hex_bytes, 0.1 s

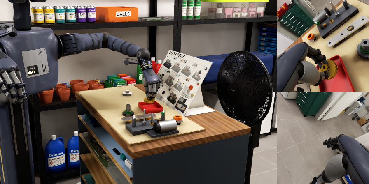R -373 284 910, 0 100 0, 82 0 -58, 96, tips 15 -12 123, 21 106 124, 4 106 125, -13 107 122, -28 104 102. L 57 502 1581, 0 100 0, -42 1 91, 12, tips 15 -34 124, 24 -61 125, 6 -60 124, -10 -43 56, -22 -42 51. Base. Camera 590, 0 29 96, 100 0 0

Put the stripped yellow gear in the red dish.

8008008008008008000008008008008008008008008008008008008008008008007E5837810800800800FFF800800800800800800800800800800800800800800800800800800
